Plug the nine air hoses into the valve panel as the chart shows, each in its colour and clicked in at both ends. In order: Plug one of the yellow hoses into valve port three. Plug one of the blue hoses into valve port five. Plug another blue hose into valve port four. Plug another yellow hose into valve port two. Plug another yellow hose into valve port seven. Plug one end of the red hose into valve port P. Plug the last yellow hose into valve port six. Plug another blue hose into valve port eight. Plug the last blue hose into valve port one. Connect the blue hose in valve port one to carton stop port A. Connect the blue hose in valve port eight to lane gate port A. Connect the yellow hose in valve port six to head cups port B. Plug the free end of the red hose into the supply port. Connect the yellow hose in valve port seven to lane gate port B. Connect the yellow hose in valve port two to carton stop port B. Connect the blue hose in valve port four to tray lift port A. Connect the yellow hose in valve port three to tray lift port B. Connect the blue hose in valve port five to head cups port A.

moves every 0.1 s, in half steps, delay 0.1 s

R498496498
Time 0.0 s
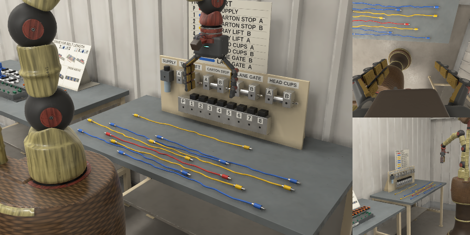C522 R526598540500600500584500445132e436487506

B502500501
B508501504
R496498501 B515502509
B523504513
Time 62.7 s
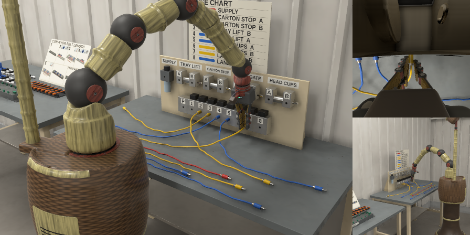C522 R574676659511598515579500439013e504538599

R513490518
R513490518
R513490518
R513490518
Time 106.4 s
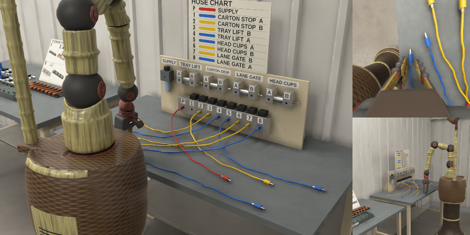C522 R442693632487599510562500579025e444525598

hold
R502502498
hold
R505502503502500498500
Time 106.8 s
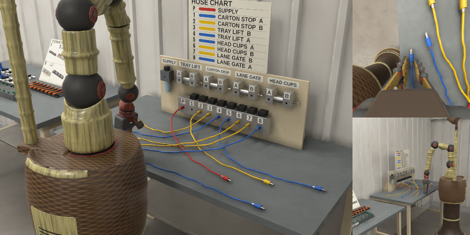C522 R441693631486598510562501578017e444525597

R504502501
hold
R504498501
R507480503
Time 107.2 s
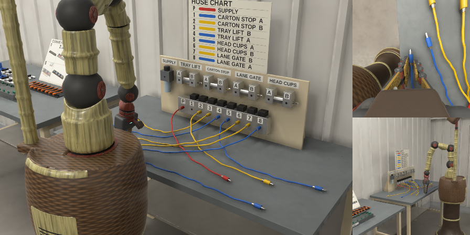C522 R441693631486598510562501578014e444525597

R511460508502504500500
R524446523500514500500
R539448538500526500500
R549464551500536500500
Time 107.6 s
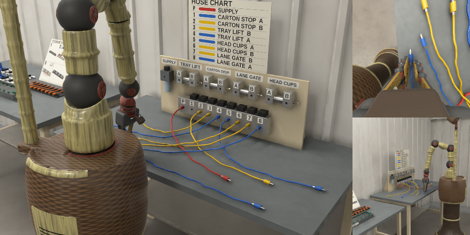C522 R444687634487598512565500576013e445520596

R553478554500540500500
R555484554500540500500
R555482556500540500500
R553484554500540500500
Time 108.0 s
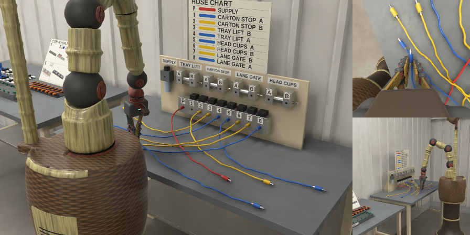C522 R454682645490598514582500557013e450515602

R553484554500540500500
R553486552502540500500
R555484554502540500500
R553484552502540498500
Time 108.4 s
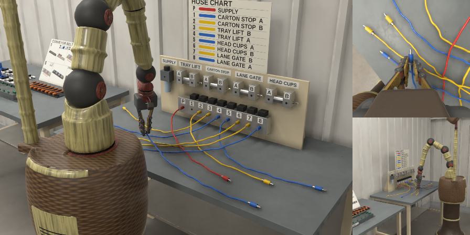C522 R465679657494598516595501532013e455514609

R555482554500540498500
R553484554500540498500
R553484554502540500500
R553484554502542500500
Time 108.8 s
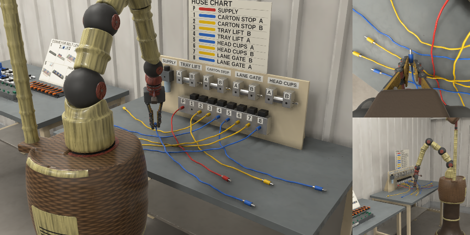C522 R475677668499599517600500505013e459514613

R553482554502542500500
R553484554502540498500
R553484554502540498500
R553484554502540500500
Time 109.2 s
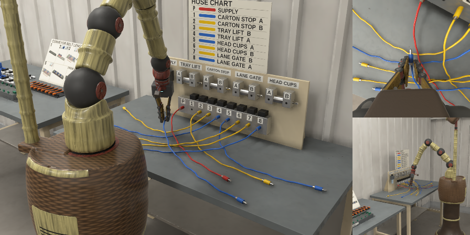C522 R486674679504598517597500477013e461517616

R554482556500542500500
R552490557500540500500
R552500559502538498500
R552516559502530498500
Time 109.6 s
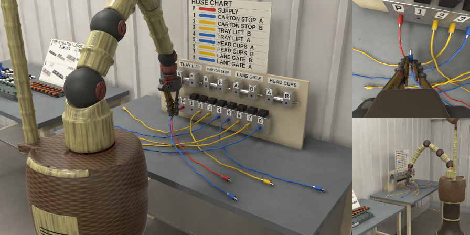C522 R496672691508599515587500451013e464521620

R552524559502518500500
R542520548502508500500
R530508534
R513498516
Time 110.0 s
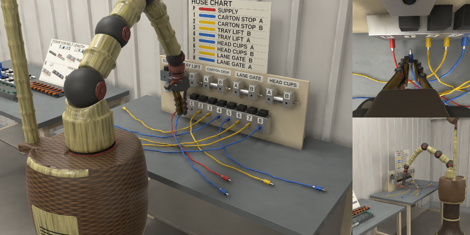C522 R506676703510599513579500439013e469532627

hold
R500496498
hold
hold
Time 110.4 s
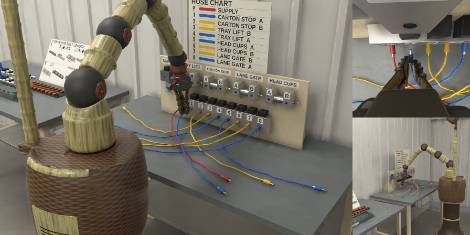C522 R508676705511598514579500439013e469533627

R505498503502500500500
R507496509
R512494512502500500500
R512494514
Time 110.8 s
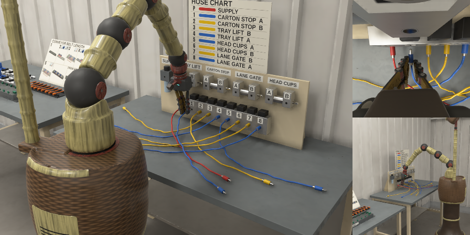C522 R508676706511598515579500439013e470534628

R512496512
R512496512
R514492514
R517492518
